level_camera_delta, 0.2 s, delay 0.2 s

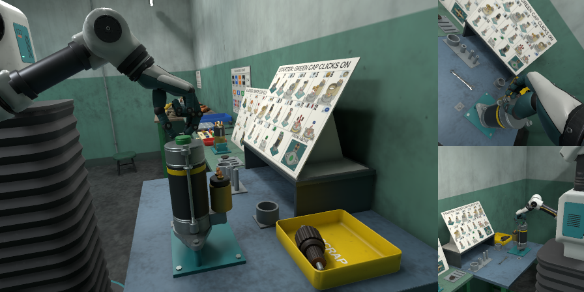R -90 108 559, 7 100 -4, 92 -4 40, 16, tips 15 31 124, 24 63 125, 6 62 125, -10 41 64, -22 40 58. Base. Camera 361, -2 25 97, 100 7 0

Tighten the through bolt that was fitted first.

R502500499495412503499t500500500i500500500m500500500r500499502l500500501
